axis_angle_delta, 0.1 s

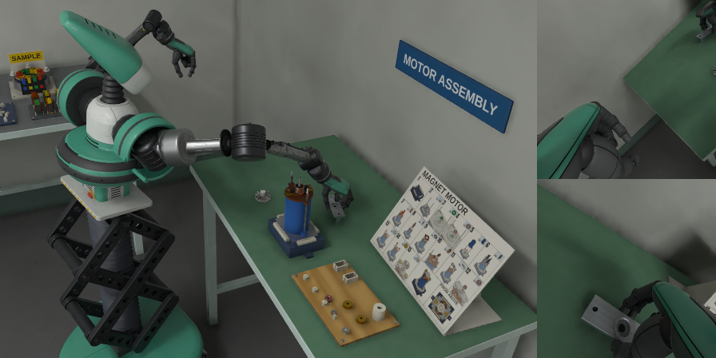R 589 -454 37, 1 0 -100, 85 -53 1, 33, tips 15 22 124, 24 70 125, 7 70 125, -10 40 59, -21 40 54. L 410 183 338, -1 0 -100, -91 42 1, 8, tips 15 -31 124, 15 -63 126, 7 -44 74, -10 -40 66, -22 -39 59. Base. Camera -631 -1512 1161, 55 64 -54, 77 -64 3

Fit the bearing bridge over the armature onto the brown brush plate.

right position: 0.0 0.1 0.2; gripper: 1.8; thumb: 0.2 2.8 -0.9; index: -0.2 -1.3 -0.4; middle: -0.1 -1.4 -0.5; ring: 0.0 0.1 -0.2; little: 0.0 0.1 -0.2
left position: 0.0 0.0 0.0; gripper: 0.7; thumb: 0.0 0.0 0.0; index: 0.0 0.1 -0.1; middle: 0.0 0.0 0.0; ring: 0.0 0.0 0.0; little: 0.0 0.0 -0.1
base: 0.0 0.0 0.0
